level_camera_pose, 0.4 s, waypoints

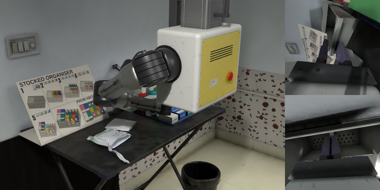R -151 651 1978, -38 87 33, 66 0 76, 2. L -30 624 1660, -75 14 65, 11 99 -9, 24. Base. Camera 1467, 0 33 94, 100 1 0
R462663745462587533566500576002 L492656665425514565511599491024 B500500500

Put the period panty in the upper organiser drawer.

R462663745462587532566500575004 L494656664425514564511599491024
